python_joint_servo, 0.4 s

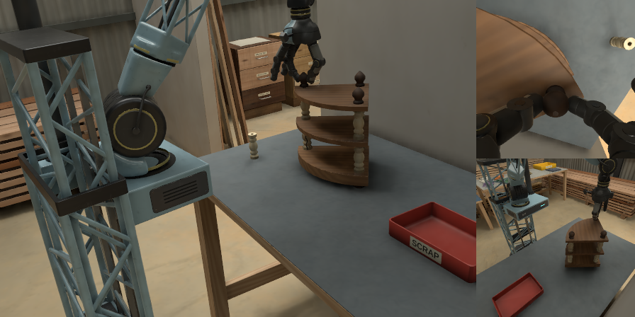R joints 17 29 41 101 -22 58 -71, 687 151 296, 1 0 -100, -21 98 0, 25, tips 0 -25 175, 30 96 176, 0 23 177, -30 102 173. Torso joints 475. Base. Camera -301 -1013 684, 48 78 -39, 82 -56 -10
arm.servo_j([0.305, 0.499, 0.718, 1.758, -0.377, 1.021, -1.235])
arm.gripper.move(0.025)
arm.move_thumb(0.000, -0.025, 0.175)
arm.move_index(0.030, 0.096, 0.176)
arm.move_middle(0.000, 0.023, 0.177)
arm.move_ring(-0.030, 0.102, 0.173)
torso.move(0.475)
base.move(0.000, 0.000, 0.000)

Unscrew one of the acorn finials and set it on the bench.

arm.servo_j([0.423, 0.560, 0.896, 1.754, -0.489, 1.065, -1.930])
arm.gripper.move(0.010)
arm.move_thumb(0.000, -0.008, 0.168)
arm.move_middle(0.000, -0.004, 0.166)
arm.move_ring(-0.030, 0.098, 0.175)
